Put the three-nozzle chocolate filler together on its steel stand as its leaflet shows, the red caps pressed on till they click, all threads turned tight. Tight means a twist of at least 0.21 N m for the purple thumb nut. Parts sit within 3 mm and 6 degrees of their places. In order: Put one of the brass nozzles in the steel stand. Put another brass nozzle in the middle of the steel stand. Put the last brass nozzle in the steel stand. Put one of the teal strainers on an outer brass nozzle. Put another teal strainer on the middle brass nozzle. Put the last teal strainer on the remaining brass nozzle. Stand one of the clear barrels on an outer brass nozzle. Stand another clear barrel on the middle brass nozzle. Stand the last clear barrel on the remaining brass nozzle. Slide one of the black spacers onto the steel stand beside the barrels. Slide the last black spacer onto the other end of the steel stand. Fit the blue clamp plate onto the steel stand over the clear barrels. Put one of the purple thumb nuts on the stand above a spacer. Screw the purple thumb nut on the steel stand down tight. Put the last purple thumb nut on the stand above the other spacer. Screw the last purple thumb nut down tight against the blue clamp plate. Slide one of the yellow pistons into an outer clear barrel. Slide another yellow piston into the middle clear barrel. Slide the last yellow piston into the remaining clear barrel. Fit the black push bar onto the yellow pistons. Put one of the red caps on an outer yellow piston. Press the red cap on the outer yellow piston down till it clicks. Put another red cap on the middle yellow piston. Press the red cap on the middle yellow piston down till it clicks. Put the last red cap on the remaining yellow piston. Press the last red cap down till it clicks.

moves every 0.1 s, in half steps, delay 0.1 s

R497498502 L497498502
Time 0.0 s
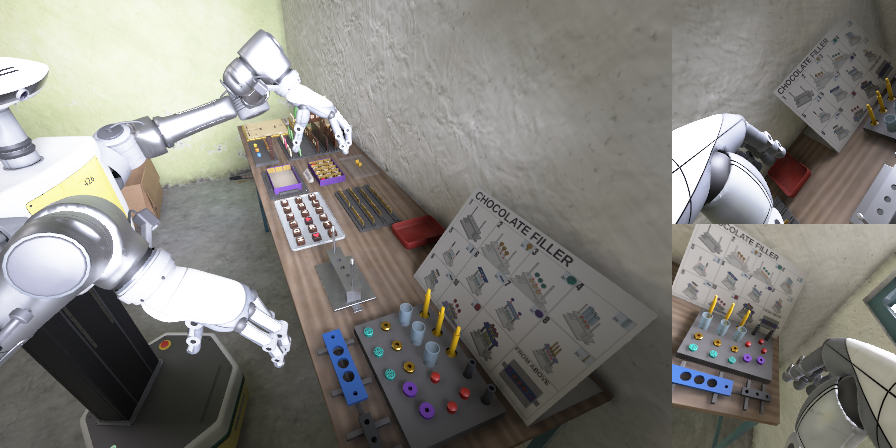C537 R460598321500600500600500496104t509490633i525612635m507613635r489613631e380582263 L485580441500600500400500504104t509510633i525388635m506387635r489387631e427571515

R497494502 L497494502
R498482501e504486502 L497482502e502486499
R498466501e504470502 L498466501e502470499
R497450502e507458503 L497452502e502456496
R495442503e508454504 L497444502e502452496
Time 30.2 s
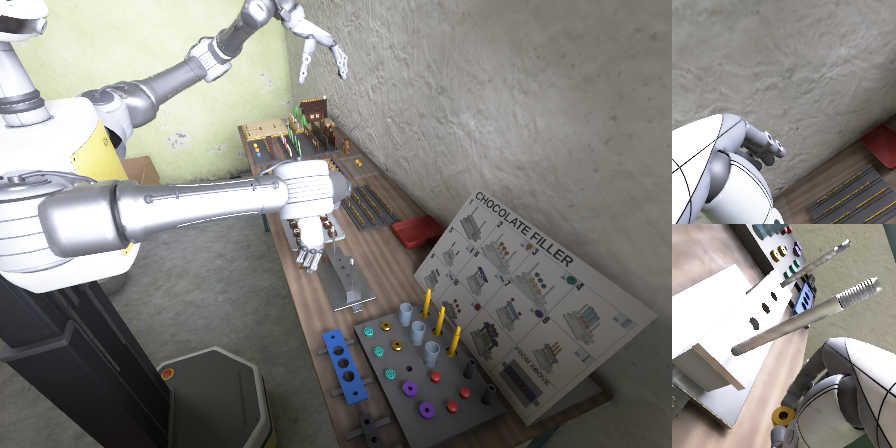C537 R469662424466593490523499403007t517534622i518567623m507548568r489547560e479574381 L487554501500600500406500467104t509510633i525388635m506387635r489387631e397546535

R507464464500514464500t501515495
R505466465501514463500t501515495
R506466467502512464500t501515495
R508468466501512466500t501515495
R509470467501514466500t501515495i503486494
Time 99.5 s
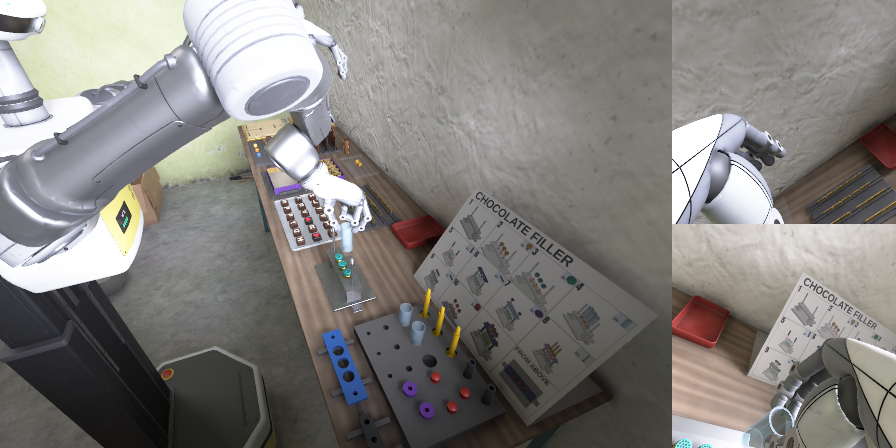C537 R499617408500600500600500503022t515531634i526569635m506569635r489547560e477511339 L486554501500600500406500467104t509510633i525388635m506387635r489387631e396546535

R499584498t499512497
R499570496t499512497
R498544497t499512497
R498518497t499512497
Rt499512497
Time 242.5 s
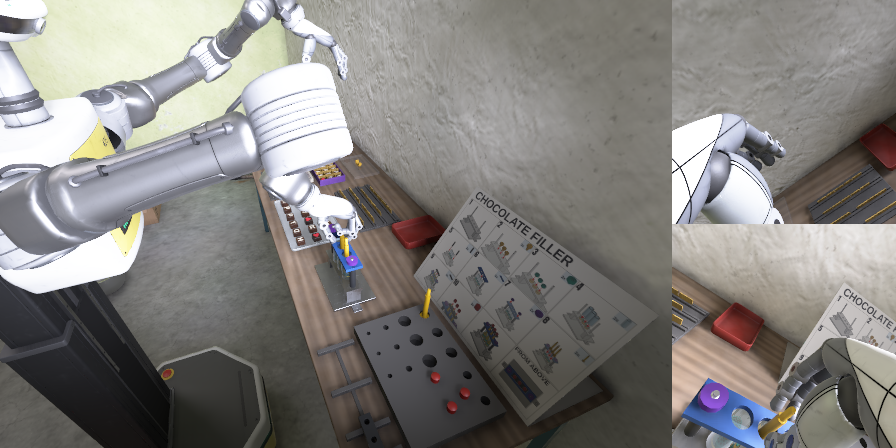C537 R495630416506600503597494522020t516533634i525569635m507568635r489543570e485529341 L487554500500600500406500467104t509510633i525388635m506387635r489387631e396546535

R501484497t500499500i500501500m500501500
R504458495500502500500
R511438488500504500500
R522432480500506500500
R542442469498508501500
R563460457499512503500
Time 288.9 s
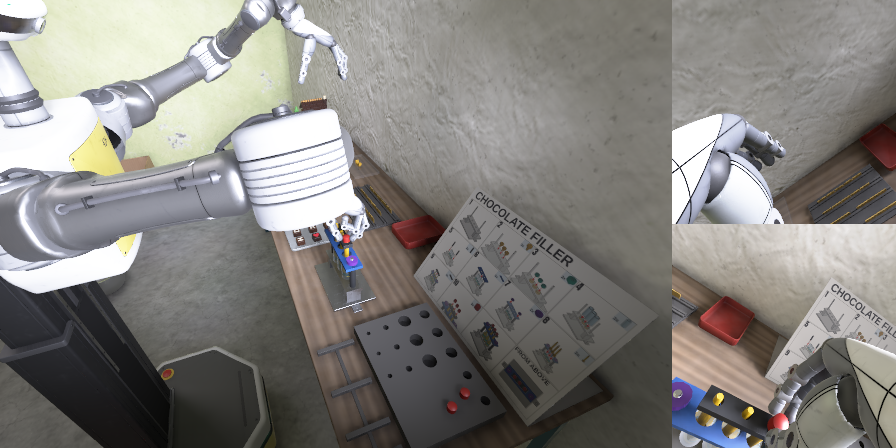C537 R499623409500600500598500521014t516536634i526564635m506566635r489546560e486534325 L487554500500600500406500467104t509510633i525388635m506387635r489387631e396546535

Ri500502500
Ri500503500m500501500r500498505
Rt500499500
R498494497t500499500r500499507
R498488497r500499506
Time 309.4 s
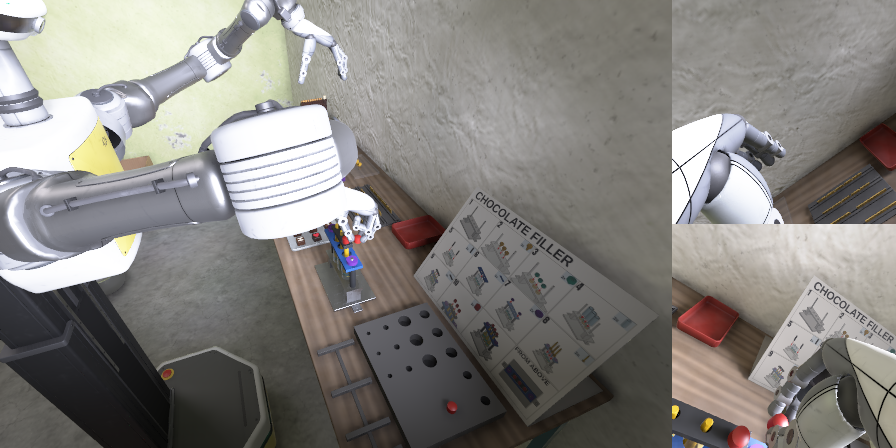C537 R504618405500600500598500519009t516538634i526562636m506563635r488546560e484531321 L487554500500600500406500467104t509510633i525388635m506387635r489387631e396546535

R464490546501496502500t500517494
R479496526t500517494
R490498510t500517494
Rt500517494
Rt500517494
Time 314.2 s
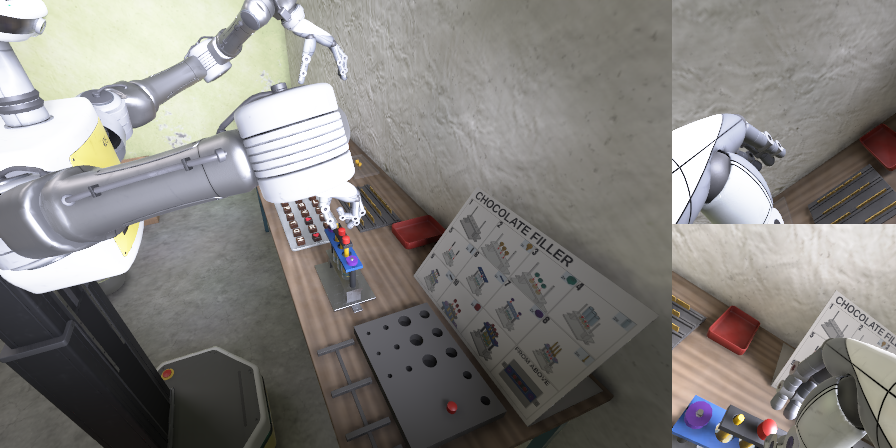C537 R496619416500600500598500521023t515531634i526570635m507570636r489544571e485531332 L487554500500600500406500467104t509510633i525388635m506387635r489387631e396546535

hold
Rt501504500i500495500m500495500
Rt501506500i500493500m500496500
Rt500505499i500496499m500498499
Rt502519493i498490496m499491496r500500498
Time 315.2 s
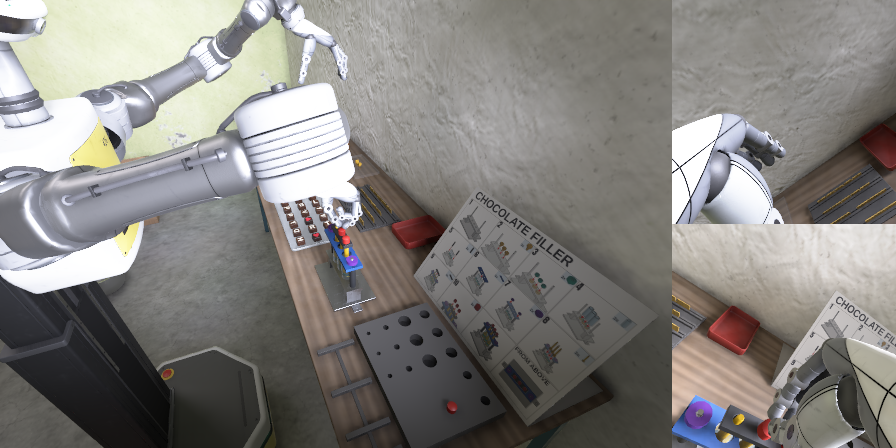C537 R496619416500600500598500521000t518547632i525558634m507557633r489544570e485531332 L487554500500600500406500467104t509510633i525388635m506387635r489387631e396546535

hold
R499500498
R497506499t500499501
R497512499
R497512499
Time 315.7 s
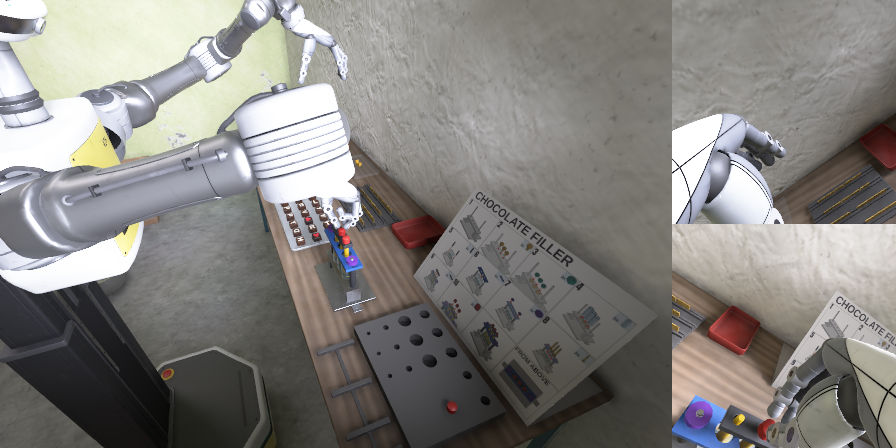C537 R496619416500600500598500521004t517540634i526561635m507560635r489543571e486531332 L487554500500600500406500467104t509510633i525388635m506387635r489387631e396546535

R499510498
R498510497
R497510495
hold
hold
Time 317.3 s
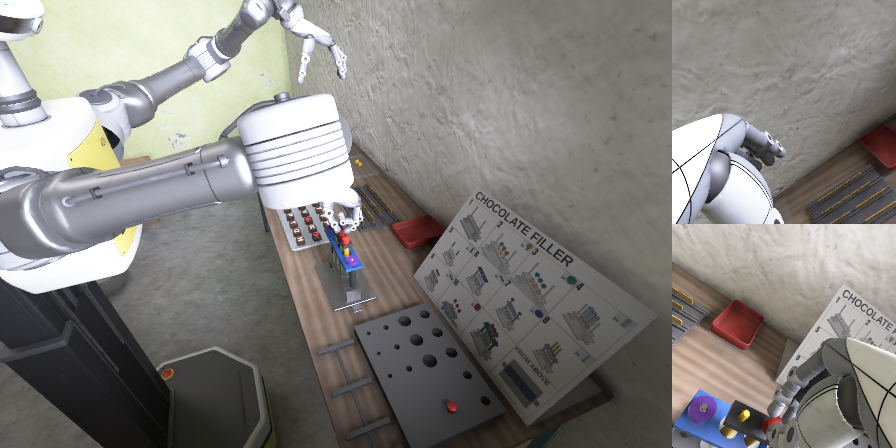C537 R496622416498600499598502521005t517540634i526561635m507561635r489543571e486534332 L486554500500600500406500467104t509510633i525388635m506387635r489387631e397546535

Rt500506498r500500497
R499532491t500506499
Rt500506499r500501497
Rt500506499
Rt500506499
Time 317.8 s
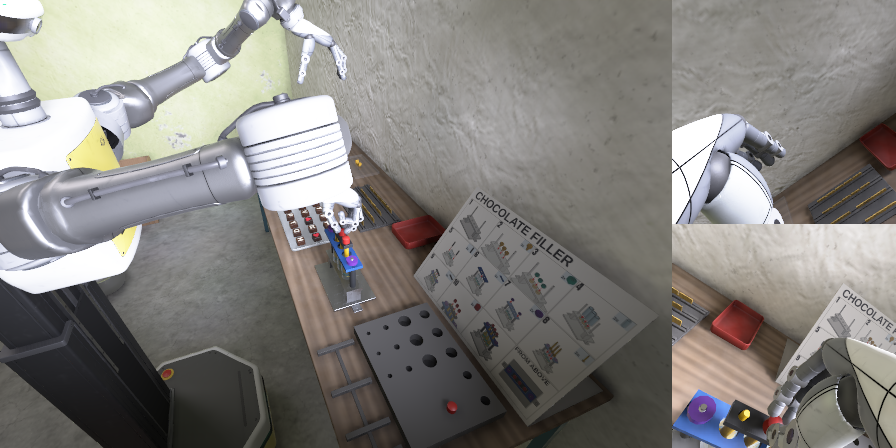C537 R497622416498600500598502521004t517540633i526561635m507560635r489544568e486534332 L486554500500600500406500467104t509510633i525388635m506387635r489387631e397546535

R498524494t500506499
R499516496t500506499
R498508497t500506499
R496502498t500504499m500498499
R496498498501500497500t500501500i500499500m500499500
R494496499503500493500t500499500i500501500m500500499
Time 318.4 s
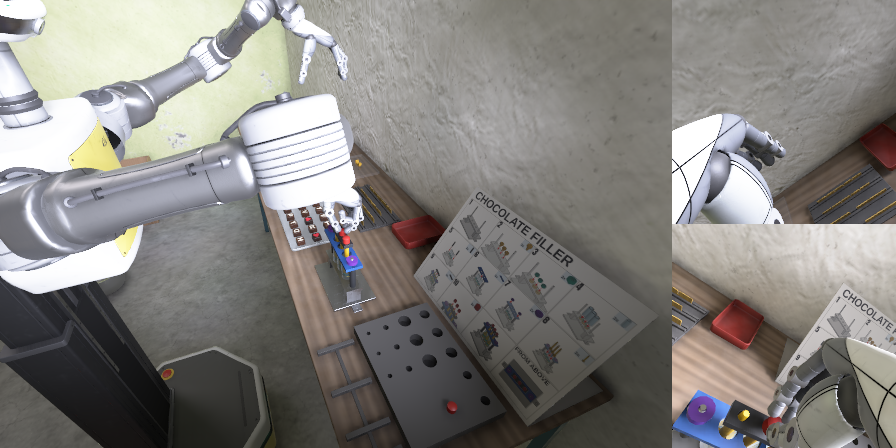C537 R497622416497600499598503521004t517541634i526561635m507561635r489544567e486534332 L487554500500600500406500467104t509510633i525388635m506387635r489387631e397546535

Rm500501500
Rt500498500i500501500
R498504497i500502500m500501500
R499510498t499496500i500504500m500503500
R499512498t499494500i500505500m500506500r500500501
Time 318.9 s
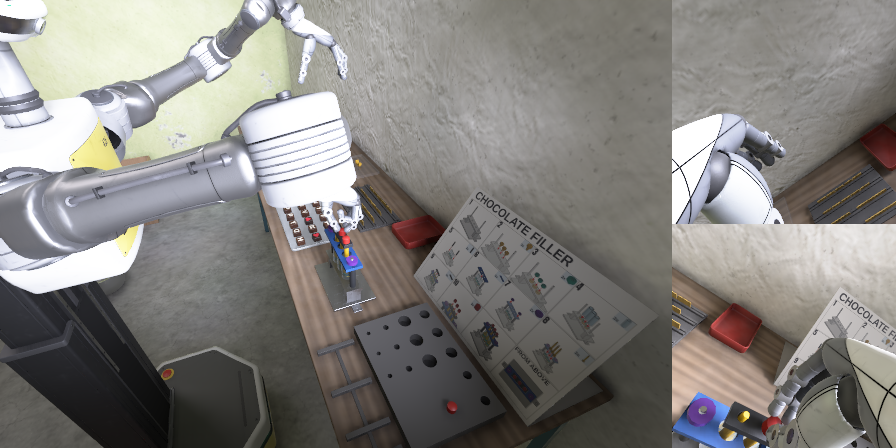C537 R496622416500600500598500521007t517539634i526563635m507562635r489544567e486533333 L486554500500600500406500467104t509510633i525388635m506387635r489387631e397546535

R499514498t499492500i500505500m500507500r500499502
Rt499492500m500506500r500499503
Rt500497500m500502500
R498498497t500501500r500500502
Rt501504501i500497500m500496500
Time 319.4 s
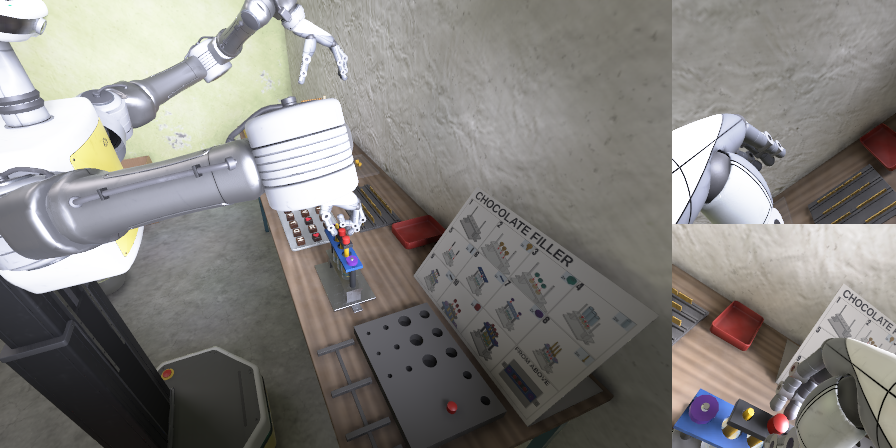C537 R497624416500600500598500521023t515530634i526569635m507570635r489543570e487535333 L487554501500600500406500467104t509510633i525388635m506387635r489387631e397546535

Ri500496500m500496500
Rt501503500i500496500m500495500
Rt501505500i500496500m500495500
Ri500496500m500495500
Rt500499500i500495500m500498500
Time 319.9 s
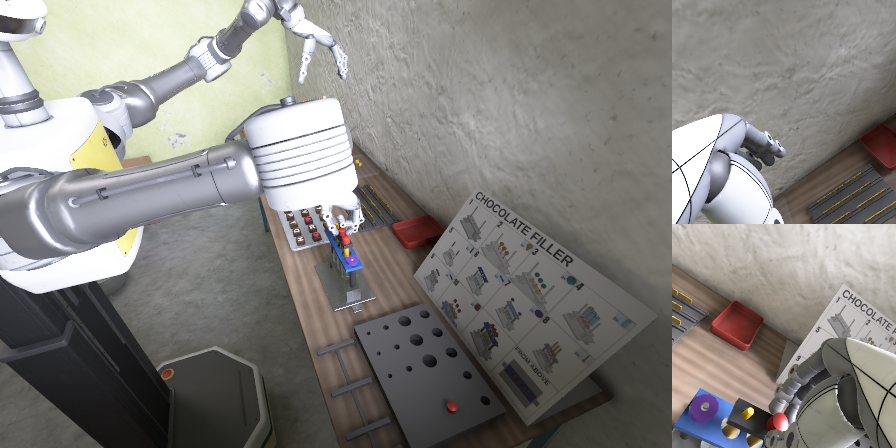C537 R496624416500600500598500521013t516535634i526565635m507564635r489543571e487535333 L487554500500600500406500467104t509510633i525388635m506387635r489387631e396546535

Rt500503499i499499499
Rt501510497i499498499m500497498r500500498
Rt502515495i499497498m499495497r500500497
Rt501511497m499496498r500500497
Rt501509497m500495498r500500497
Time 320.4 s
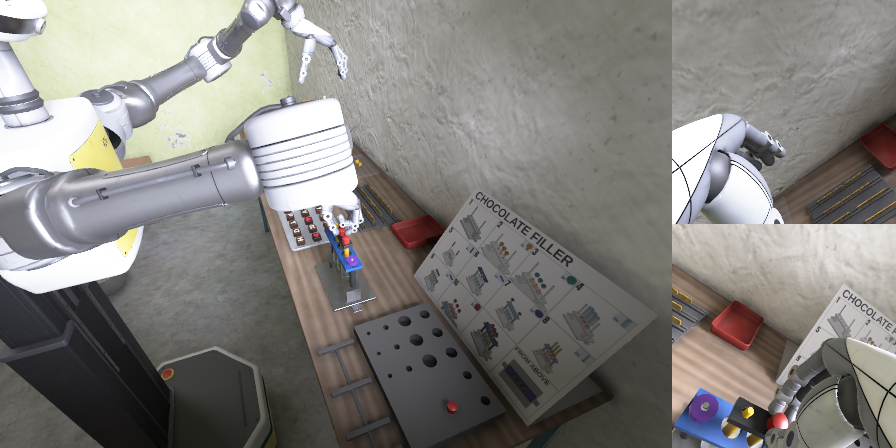C537 R496624416500600500598500521010t516537634i526563635m507563635r489543570e487535333 L487554500500600500406500467104t509510633i525388635m506387635r489387631e396546535

Rt500508498i499495498m500495498r500500497
Rt500508498r500500497
Rt500509498i499495499r500500497
Rt500509497r500501497
Rt500510497r500501497
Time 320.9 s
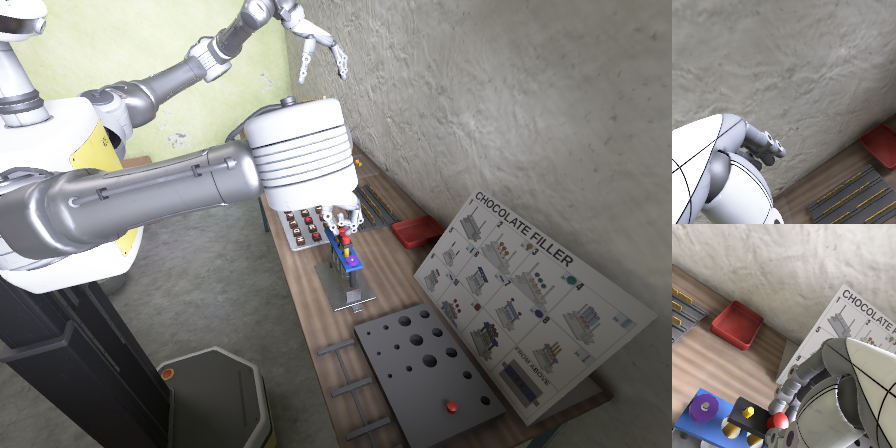C537 R496624416500600500598500521010t516537634i526563635m507562635r489543565e487535333 L487554500500600500406500467104t509510633i525388635m506387635r489387631e396546535

Rt500509497r500501497
Rt500509497r500501498
Rt500509497
R496494498t500509497r499502499
R496490498t500509498
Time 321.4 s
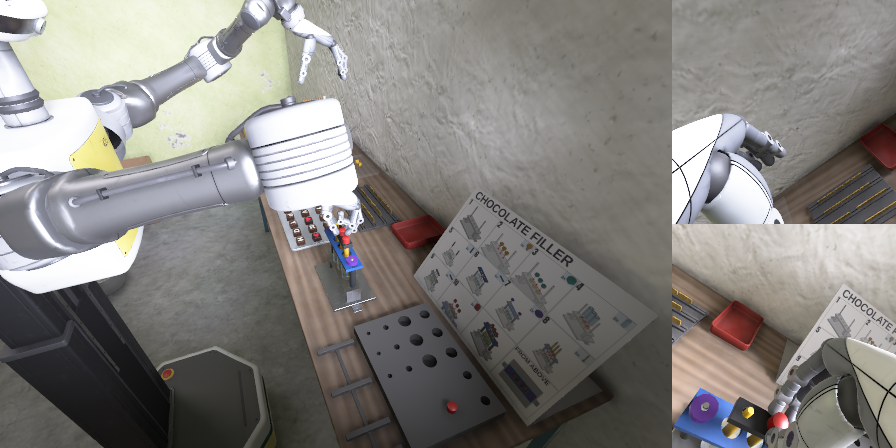C537 R496624416500600500598500521010t516537634i526563635m507562635r489545561e487535333 L487554500500600500406500467104t509510633i525388635m506387635r489387631e396546535

R499488498t500509498
R499490498t500509498
Rt500510497
Rt500510497
Rt500510497
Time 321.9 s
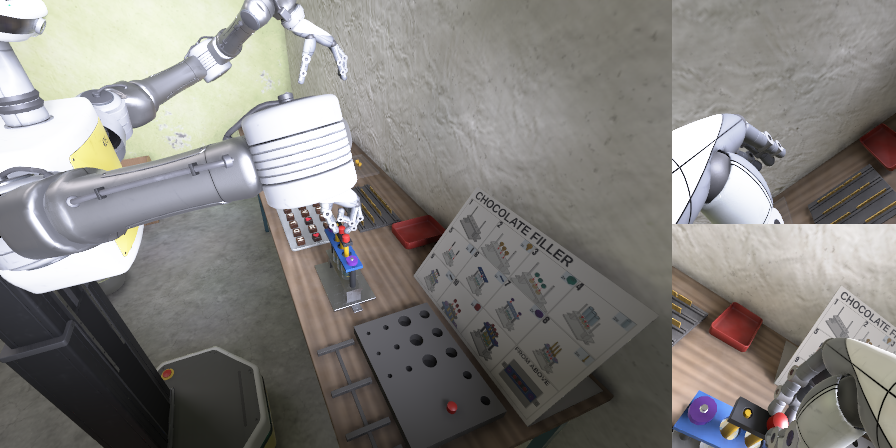C537 R496622416500600500598500521010t516537634i526563635m507562635r488547560e486534333 L487554500500600500406500467104t509510633i525388635m506387635r489387631e396546535

Rt500512496i499494498m500495498
Rt500514496i499493498m500494498
R499500498t500513496
R499504498t500513496
R499506498t500513496i498493497
R498506497t500510497i498495498m500495498
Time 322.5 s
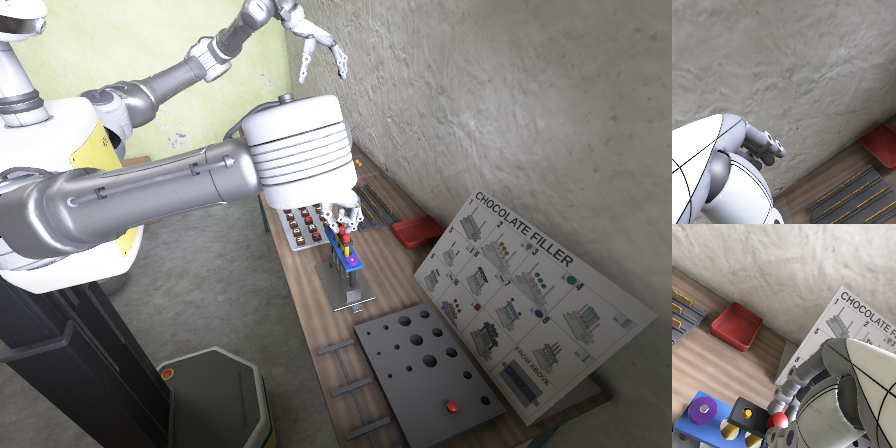C537 R496623416500600500598500521009t516537634i526563636m507563635r488547560e486534333 L487554500500600500406500467104t509510633i525388635m506387635r489387631e396546535

R498504497t500503499i500498499m500498499
Rt500499500i501500500m500501500
Ri501501500
Ri500501500m500501500
Rt500499500i499502500m500501500
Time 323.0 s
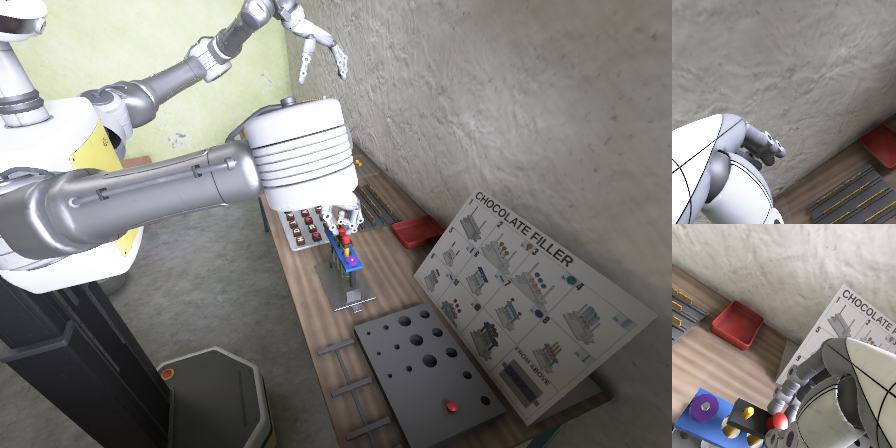C537 R496624416500600500598500521012t516535634i527563635m507563635r488547560e487535333 L487554500500600500406500467104t509510633i525388635m506387635r489387631e396546535

Rt500497500i499503500m500503500
Rt499495500i499506500m500507500r500499503
Rm500506500r500499506
Rt500499500i500503500m500503500
R499496498t500499500m500501500r501499506
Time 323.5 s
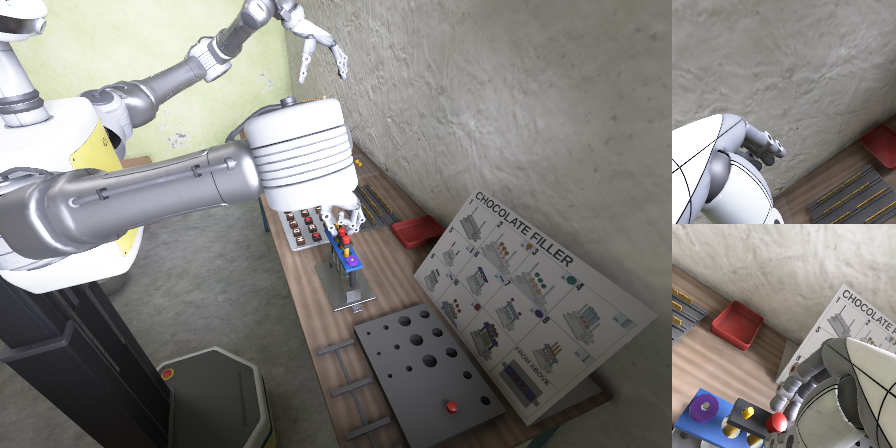C537 R496624416500600500598500521022t515531634i526569635m507570635r489546563e487535333 L487554500500600500406500467104t509510633i525388635m506387635r489387631e396546535

R500480493t500497500i500503500m500503500r501498505
R504464485
R515460468r500499502
R525468451r500500501
R539484430r500500501
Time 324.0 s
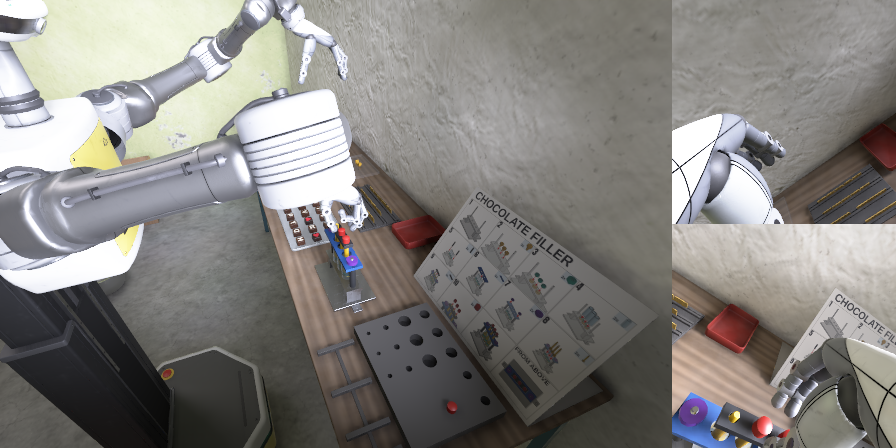C537 R498619413500600500598500521029t515528634i526573635m507573635r489544570e485531329 L487554501500600500406500467104t509510633i525388635m506387635r489387631e396546535

R548498414
R553512403e479506410
R553522403500498500500e476508412
R551528405
R549532408
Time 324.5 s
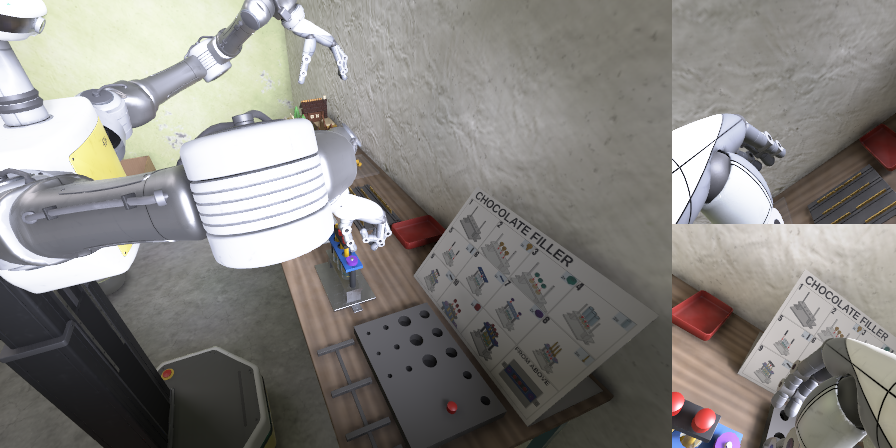C537 R510619392500600500598500522029t515528634i526573635m507573635r489544571e480531307 L487554500500600500406500467104t509510633i525388635m506387635r489387631e396546535

R550534410
R550538410
R547540410
R548540411
R548544411e483516468
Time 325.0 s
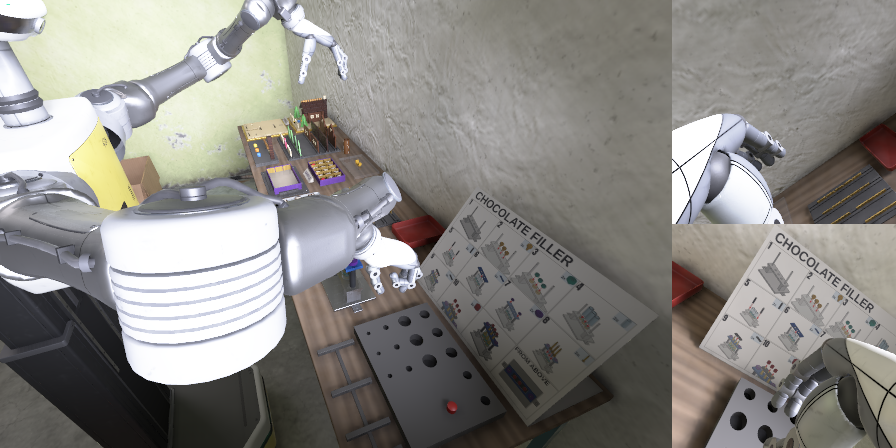C537 R522629369500600500597500522029t515528634i526573635m507573635r489544571e473536290 L487554500500600500406500467104t509510633i525388635m506387635r489387631e396546535

R547546412e485518471
R546544415e489522476
R546546415e492524481
R546550415
R546550418499498498500
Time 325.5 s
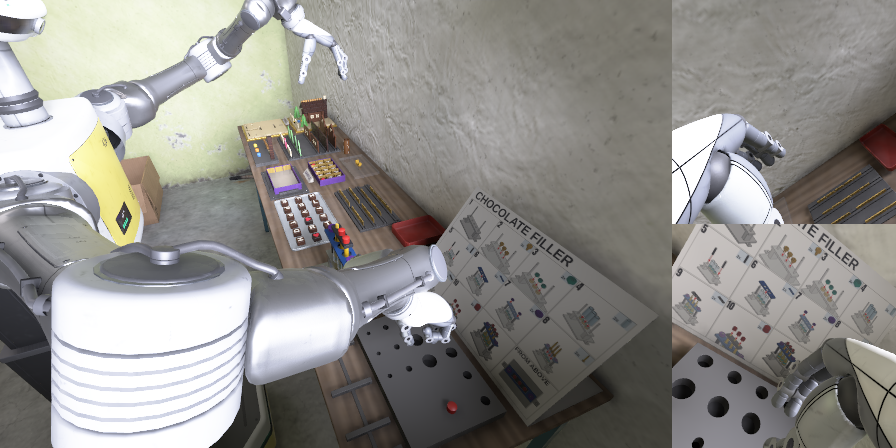C537 R535641347500600500597500522029t515528634i526573635m507573635r489544571e468541282 L487554500500600500406500467104t509510633i525388635m506387635r489387631e396546535

R542550423
R537546431
R527538448
R518528466
R506516484
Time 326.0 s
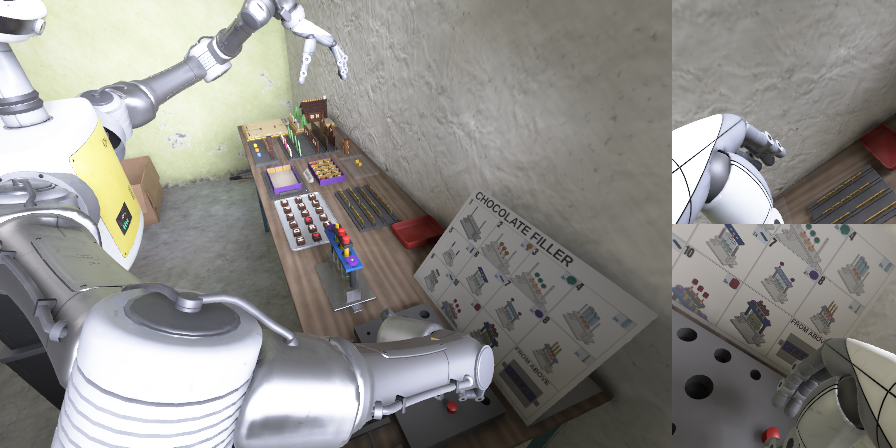C537 R545653328500600500597500523029t515528634i526573635m507573635r489544571e468548279 L487554500500600500406500467104t509510633i525388635m506387635r489387631e397546535

hold
hold
hold
hold
hold
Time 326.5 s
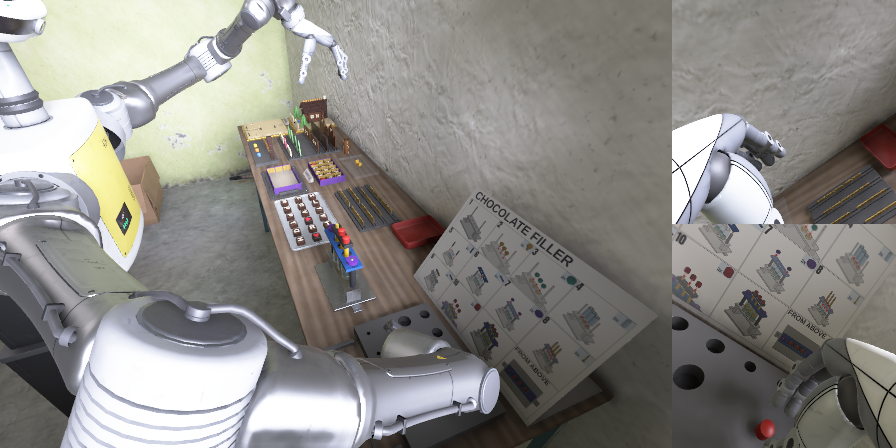C537 R546656326500600500597500523029t515528634i526573635m507573635r489544571e468550279 L487554500500600500406500467104t509510633i525388635m506387635r489387631e397546535

R496496505
hold
hold
hold
R497506502
R497514502
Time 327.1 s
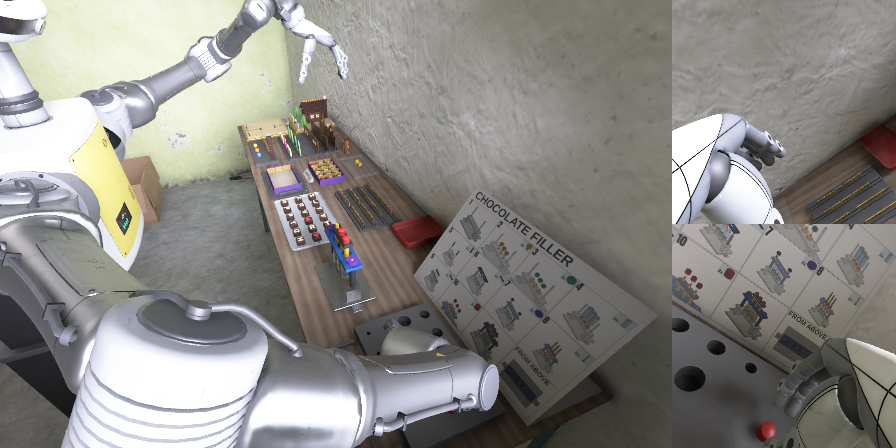C537 R546655326500600500597500523029t515528634i526573635m507573635r489544571e468550279 L487554500500600500406500467104t509510633i525388635m506387635r489387631e397546535

R497520502
R498520501
R497516499
R497510499
R496504501
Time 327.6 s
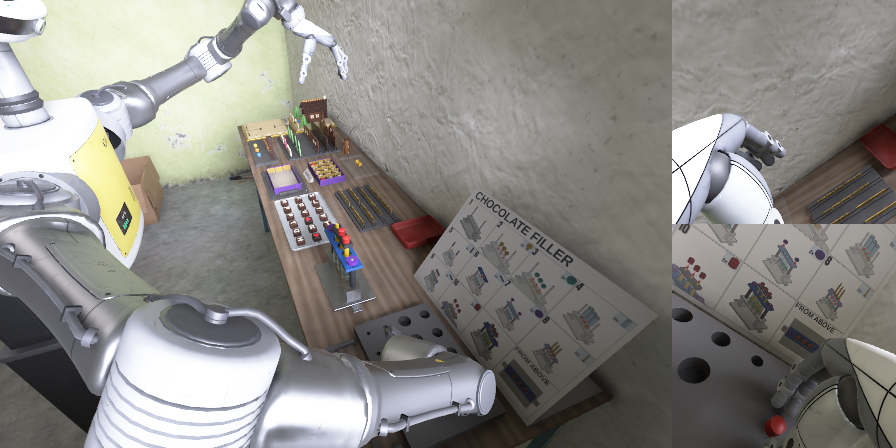C537 R546661326500600500597500523029t515528634i526573635m507573635r489544571e470552281 L487554500500600500406500467104t509510633i525388635m506387635r489387631e397546535

hold
hold
Rt500502500i500498500m500498500
Rt501505500i500495500m500495500
Ri500495500m500495500
Rt501504500i500495500m500495500
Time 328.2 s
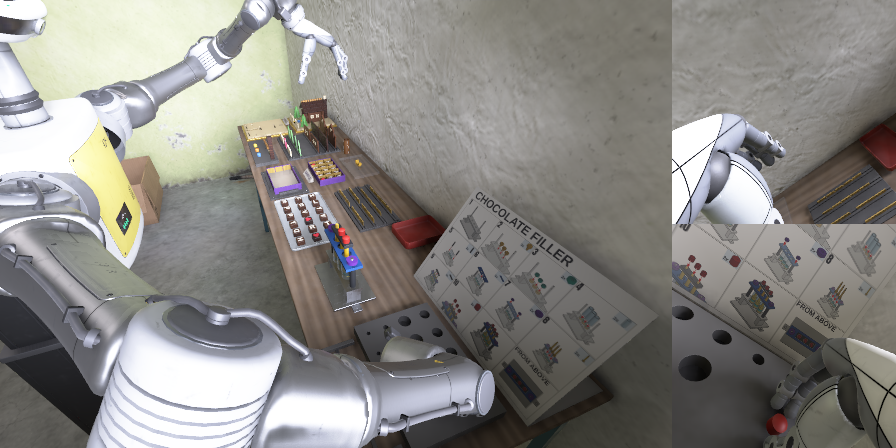C537 R546661326500600500597500523025t515530634i526571636m507571635r489544571e470553281 L487554500500600500406500467104t509510633i525388635m506387635r489387631e397546535

Rt501504500i500495500m500495500
Ri500495500m500495500
Rt501504500i500494500m500494500
Rt500501500i500494500m500494500
Ri500498500m500499500
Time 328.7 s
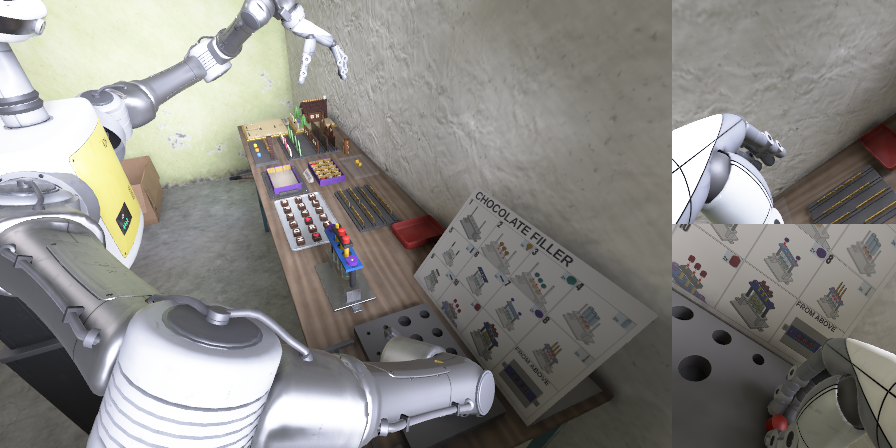C537 R546661326500600500597500523012t516535634i526563636m507563636r489544571e470553281 L487554500500600500406500467104t509510633i525388635m506387635r489387631e397546535

Rt501508498i499497499m499497498r500500499
Rt502515495i499496497m499495496r500500497
Rt502519494i498493497m499492496
Rt502517494r500500497
Rt501516495i498491497r500500497
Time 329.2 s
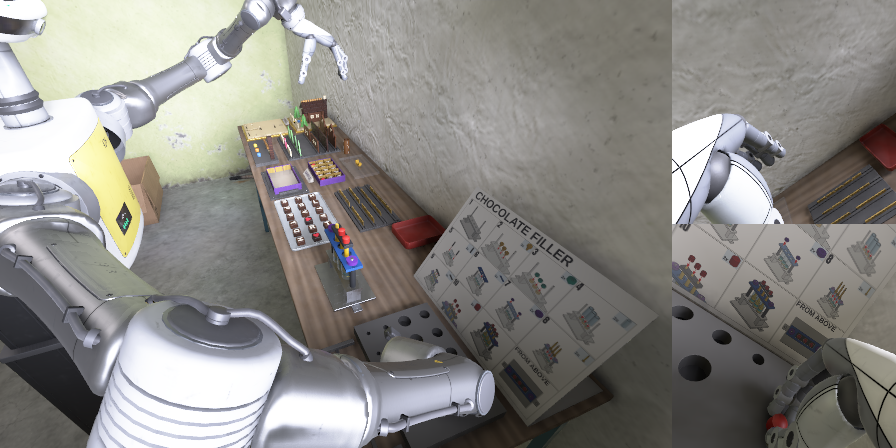C537 R546661326500600500597500523009t516537634i526563635m506562635r489544569e470553281 L487554500500600500406500467104t509510633i525388635m506387635r489387631e397546535

R497492502t501515495r500500497
R492476513t501515495m500492496r500500497
R484458526t501515495r500501497
R471444549t501515495r500501497
R458438570t501515495m500492497r500501497e501464509
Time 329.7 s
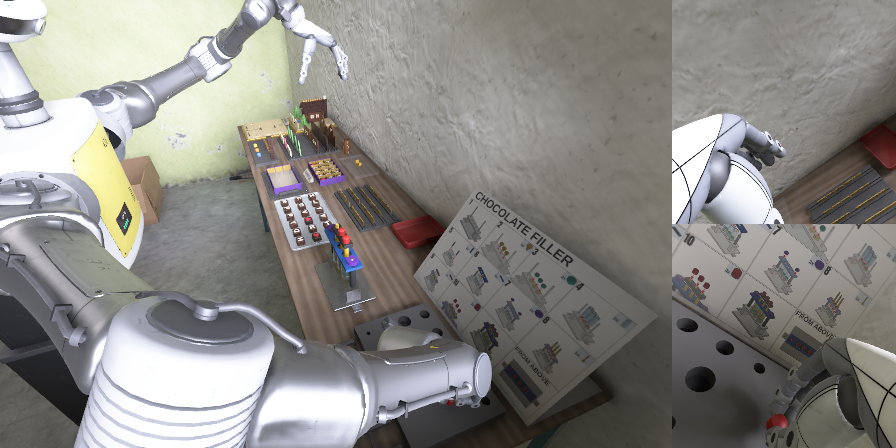C537 R545656330500600500597500523009t516537634i526563636m506562635r489544564e469550280 L487554500500600500406500467104t509510633i525388635m506387635r489387631e397546535

R450438583t501515495
R448442587t500515495r500501498
R447448589t500515495
R447450589t500515495r499502499
R448452591501502502500t500515495
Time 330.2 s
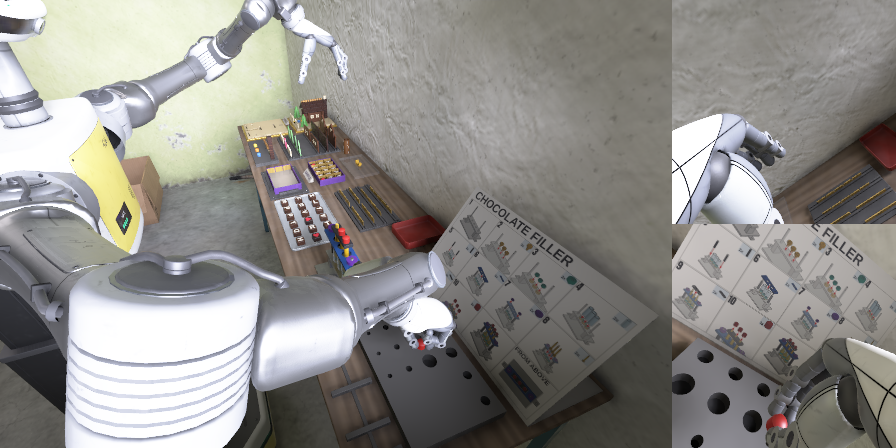C537 R533641351501600500597499523009t516537634i526563636m507562635r489546561e469543282 L487554500500600500406500467104t509510633i525388635m506387635r489387631e397546535

R448454591t500515495e526480545
R447456592t500515495
R447456592t500515495
R446458591t500515495i498490497
R446458591t500515495
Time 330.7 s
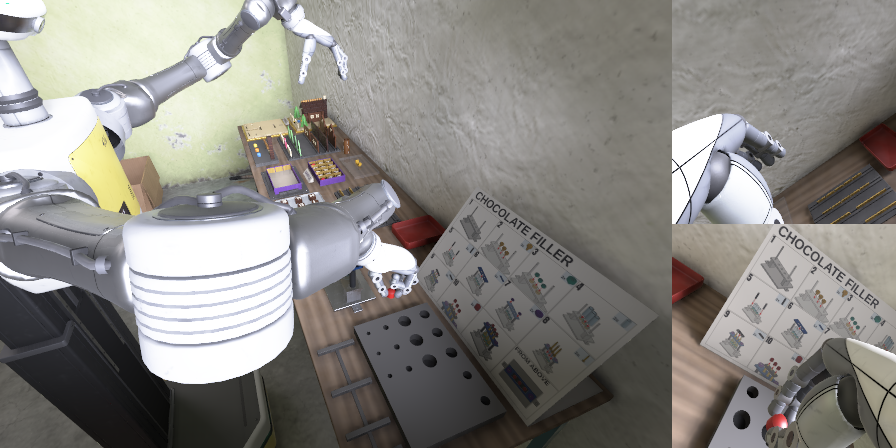C537 R522631372500600500598500522009t516537634i526563636m507562635r488547560e475538292 L487554500500600500406500467104t509510633i525388635m506387635r489387631e396546535

R444460592t500515495
R445462593t500515495e528480583
R445464593t500516495
R445464593t500516495
R444466592t500516495
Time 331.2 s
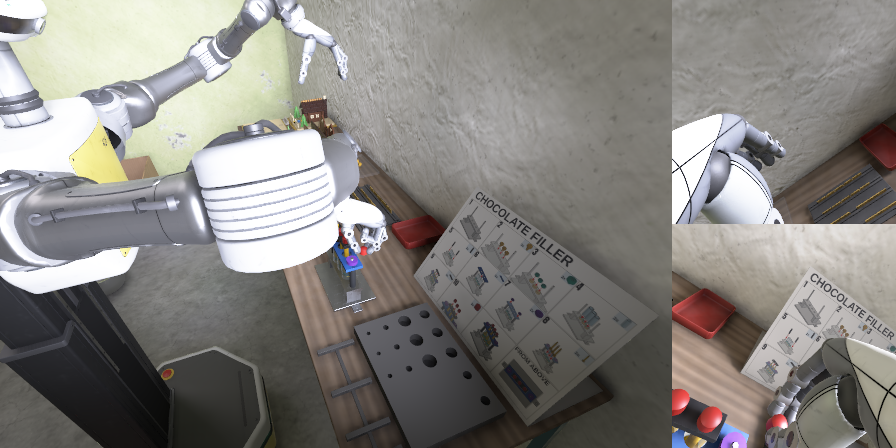C537 R507621398500600500598500522009t516537634i526562636m507562635r488547560e482533311 L487554500500600500406500467104t509510633i525388635m506387635r489387631e397546535

R446470591t500516495
R448476587t500516495
R454482578500502500500t499516495
R465494558t499516495
R477504537t499516495
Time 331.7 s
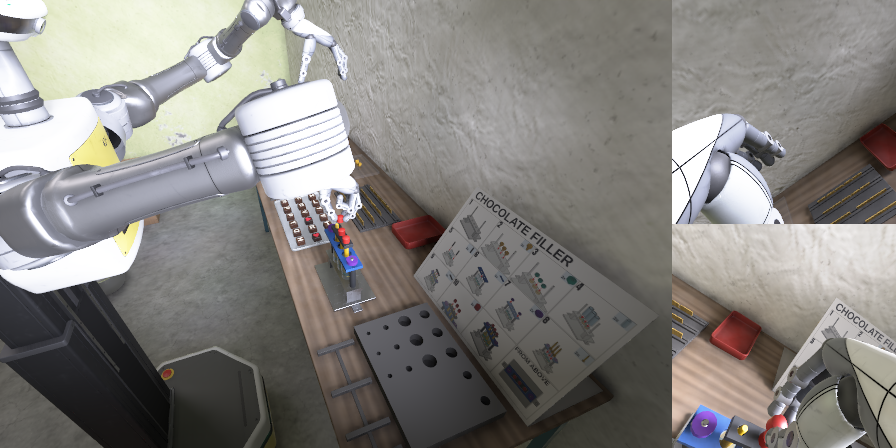C537 R495615420500600500598500521009t516536634i525562636m507562635r488547560e485531334 L487554501500600500406500467104t509510633i525388635m506387635r489387631e397546535

R489506515t499516495
Rt499511497i499494498m500495498
Rt499511497
Rt499511497
Rt499512497
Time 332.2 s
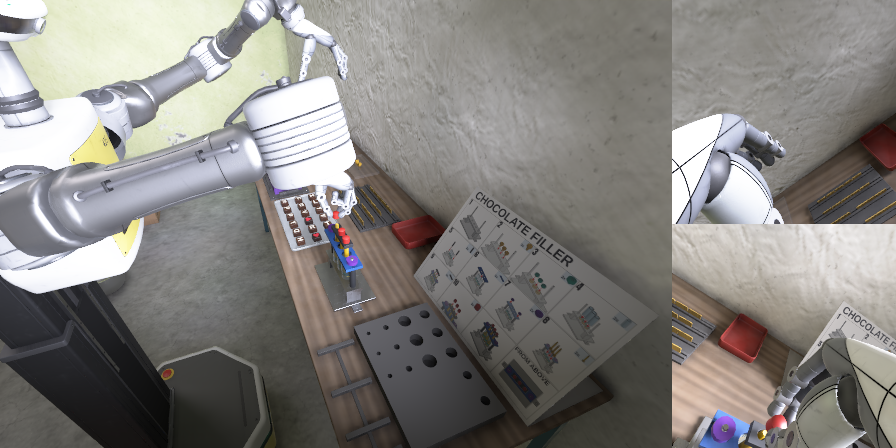C537 R493616424500600500598500521010t516536634i526562636m507562635r488547560e486531340 L487554500500600500406500467104t509510633i525388635m506387635r489387631e396546535

Rt499512497
Rt499512497
R501500494t498512496
Rt498512496
Rt498512496
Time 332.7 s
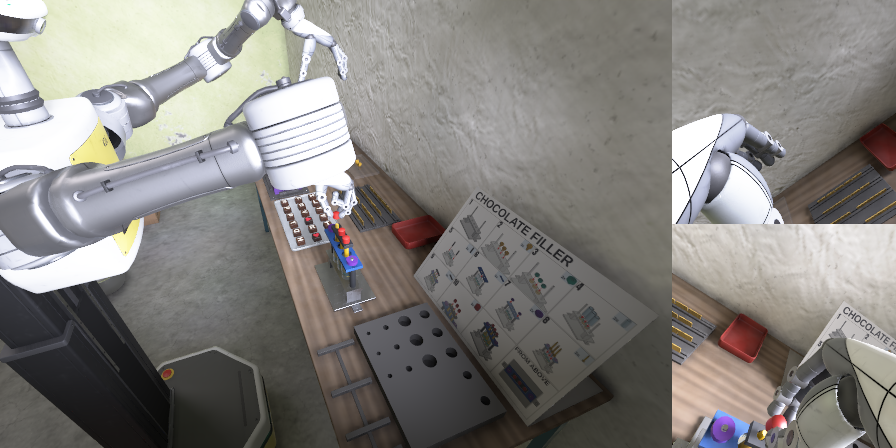C537 R493616424500600500598500521010t516536634i526562636m507562635r488547560e486531339 L487554501500600500406500467104t509510633i525388635m506387635r489387631e396546535

R498498497t498512496
Rt498512497
R496502498t498512497
R496510498501500497500t498512496
R498518497499500496500t498512496
R499518498499500496500t498512496
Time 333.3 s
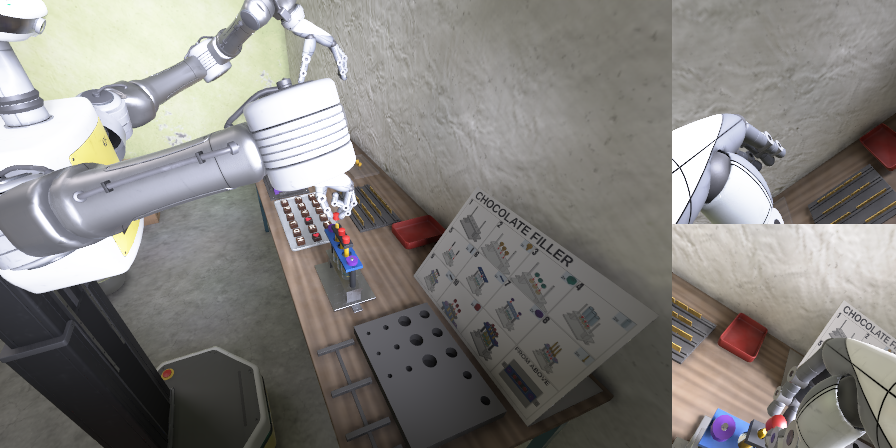C537 R493617423501600500598499521010t516536635i526562636m507562635r488547560e486532340 L487554500500600500406500467104t509510633i525388635m506387635r489387631e396546535

R499516498t498512496
R498514497t498512496
R498514497502500499500t498512496
R499512498t498512496m500496498
R499508498t498512496
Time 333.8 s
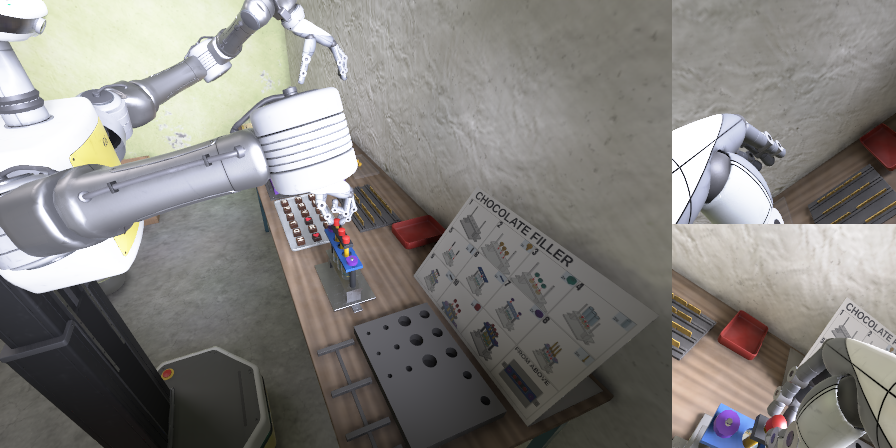C537 R493621423503600500598497521010t516536634i526562636m507562635r488547560e487535341 L487554500500600500406500467104t509510633i525388635m506387635r489387631e396546535

Rt498512496
Rt498511497
Rt498511497
Rt498511497
Rt499506498i499496499m500497499
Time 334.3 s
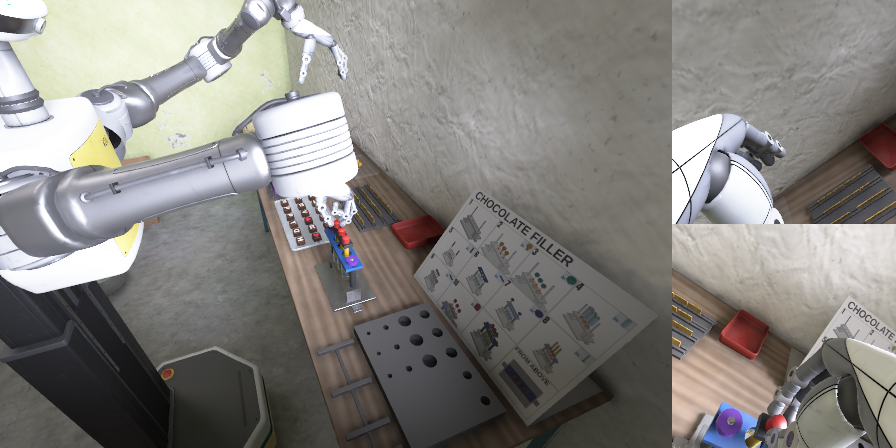C537 R493623423503600500598497521010t516536634i526562636m507562635r488547560e487535341 L487554500500600500406500467104t509510633i525388635m506387635r489387631e396546535

Rt500501500i500499500m500499500
Rt500499500i500501500m500501500
Rm500501500
Ri500501500m500501500
Rt500499500i500501500m500502500
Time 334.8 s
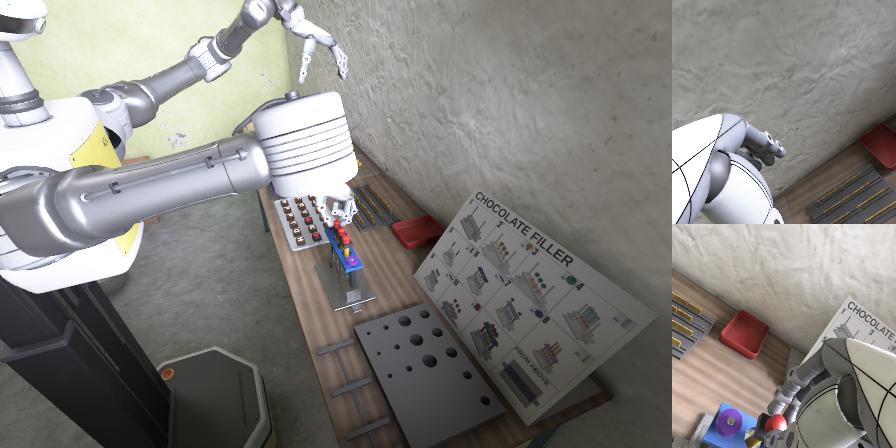C537 R493623423503600500598497521012t516534634i526563636m507563636r488547560e487535341 L487554500500600500406500467104t509510633i525388635m506387635r489387631e396546535

Rt499496500i500505500m500505500
Rt499495499i499508499m500507499r500498505
Rt499497500i500506500m500505500r501497507
Rt500499500i500502500m500502500r501497507
R498496497t500501500r500499506
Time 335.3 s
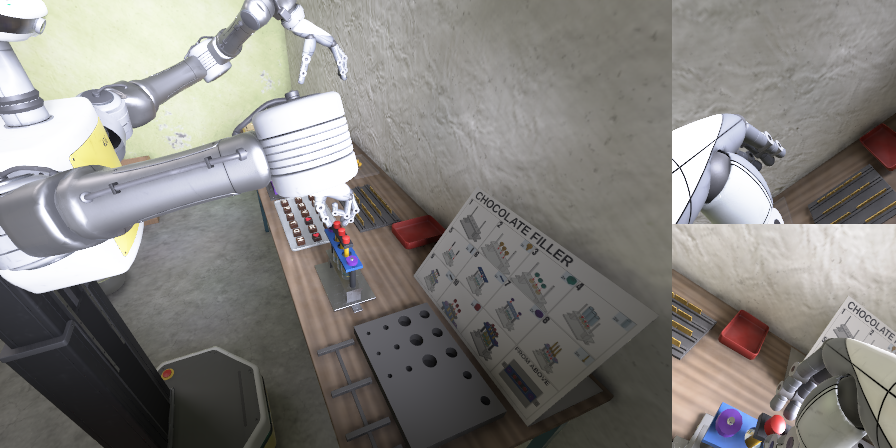C537 R493623423503600500598497521024t515530634i526570636m507570635r489545564e487535341 L487554500500600500406500467104t509510633i525388635m506387635r489387631e396546535

R498492497
R499486498499500503500t500501500r500500503
R499482498
R498482497499500503500
R498484497501500502500
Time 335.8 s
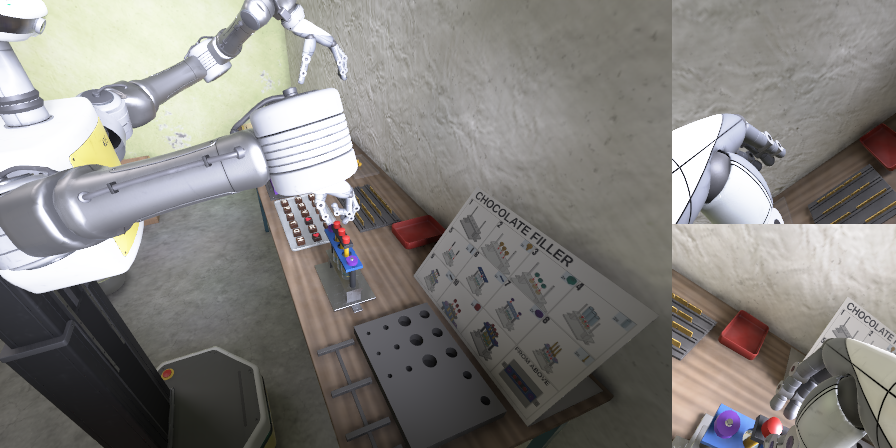C537 R493620423502600500598498521023t515531634i526570636m507570635r489544571e487534341 L487554500500600500406500467104t509510633i525388635m506387635r489387631e396546535

R498490497501500502500
hold
hold
Rt500501500i500497500m500498500
Rt501504500i500494500m500495500
Ri500493500m500495500
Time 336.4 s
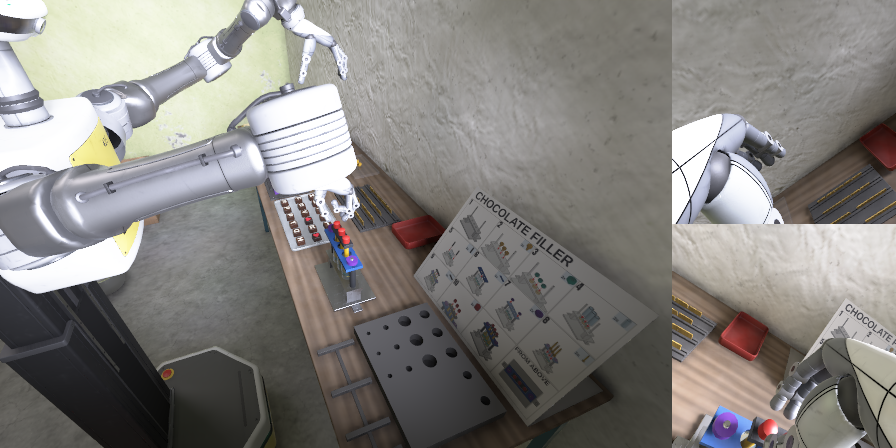C537 R493619423501600500598499521022t515531634i526569636m507570635r489544571e486533340 L487554500500600500406500467104t509510633i525388635m506387635r489387631e396546535

Rt501504500i500493499m500495500
R499498498t501504501m500495500
Rt501504500i500498500m500496500e499496503
Rt501504500
Rt501507498i499497499m500496498r500500499
